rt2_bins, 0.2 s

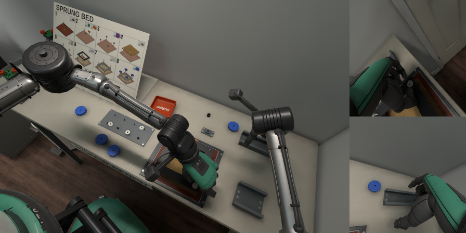R 647 -243 107, 0 0 -100, 98 -19 0, 58, tips 15 -3 124, 15 97 125, 6 44 74, -10 40 66, -22 39 60. L 418 -188 38, 1 1 -100, -7 100 1, 15, tips 18 -26 107, 17 -67 108, 6 -44 71, -10 -40 62, -22 -39 55. Base. Camera 257 -211 603, 45 34 -83, 65 -76 4

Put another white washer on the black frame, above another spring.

0 129 124 128 128 128 128 100 128 128 128 128 128 128 128 128 128 128 128 128 128 128 128 128 128 132 128 128 128 215 128 128 128 128 128 128 128 128 129 128 128 128 129 128 129 128 128 128
